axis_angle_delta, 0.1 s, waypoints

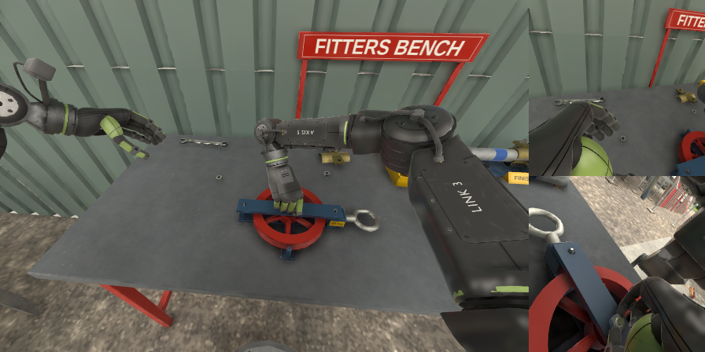R 445 -120 54, -1 0 -100, -96 -27 1, 6, tips 17 32 106, 18 60 108, 7 45 63, -10 43 56, -22 42 51. L 534 211 240, -12 -66 -74, -98 20 -1, 61, tips 15 -9 125, 21 -85 126, 4 -85 125, -12 -85 122, -27 -87 109. Base. Head -7 42. Camera 107 -9 495, 74 -9 -67, -12 -99 0

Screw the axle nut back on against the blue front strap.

right position: 0.2 0.1 0.1; rotation: 0.00 0.00 -1.00 38.8; gripper: 0.0; thumb: 0.1 0.9 -0.5; index: 0.2 -1.2 -0.7; middle: 0.0 0.0 0.0; ring: 0.0 0.0 0.0; little: 0.1 -0.1 0.1
left position: 0.0 0.0 0.0; rotation: 0.96 0.24 0.16 0.5; gripper: 6.1; thumb: 0.0 0.0 0.0; index: 0.0 0.0 0.0; middle: 0.0 0.0 0.0; ring: 0.0 -0.1 0.0; little: 0.0 0.1 0.0
base: 0.0 0.0 0.0
head: 0.8 0.4
